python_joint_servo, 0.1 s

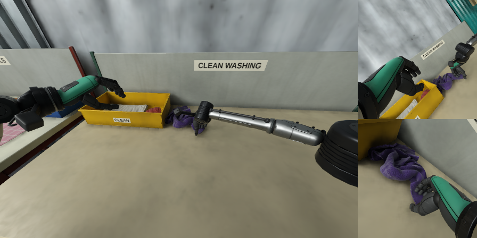R joints 96 21 -96 78 47 -64 76, 668 -31 842, 9 3 -100, 99 -10 8, 36, tips 16 21 125, 21 72 125, 3 72 126, -12 73 121, -28 75 109. L joints 18 47 22 128 81 -54 -11, 513 247 1083, 59 -41 -69, -58 39 -72, 27, tips 15 -26 124, 21 -67 126, 4 -67 126, -12 -68 122, -28 -70 109. Torso joints 191. Base. Head 6 24. Camera 177 9 1254, 81 9 -57, 10 -100 -2
right.servo_j([1.678, 0.367, -1.674, 1.361, 0.820, -1.123, 1.329])
right.gripper.move(0.036)
right.move_thumb(0.016, 0.021, 0.125)
right.move_index(0.021, 0.072, 0.125)
right.move_middle(0.003, 0.072, 0.126)
right.move_ring(-0.012, 0.073, 0.121)
right.move_little(-0.028, 0.075, 0.109)
left.servo_j([0.308, 0.825, 0.376, 2.236, 1.414, -0.935, -0.190])
left.gripper.move(0.027)
left.move_thumb(0.015, -0.026, 0.124)
left.move_index(0.021, -0.067, 0.126)
left.move_middle(0.004, -0.067, 0.126)
left.move_ring(-0.012, -0.068, 0.122)
left.move_little(-0.028, -0.070, 0.109)
torso.move(0.191)
base.move(0.000, 0.000, 0.000)
head.move(0.098, 0.421)

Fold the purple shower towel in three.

right.servo_j([1.678, 0.383, -1.673, 1.383, 0.810, -1.151, 1.361])
right.move_thumb(0.015, 0.021, 0.124)
right.move_ring(-0.012, 0.072, 0.121)
right.move_little(-0.028, 0.074, 0.109)
left.servo_j([0.308, 0.825, 0.374, 2.235, 1.413, -0.934, -0.190])
left.gripper.move(0.026)
left.move_thumb(0.015, -0.025, 0.125)
left.move_index(0.021, -0.068, 0.125)
left.move_middle(0.004, -0.068, 0.126)
left.move_little(-0.028, -0.069, 0.110)
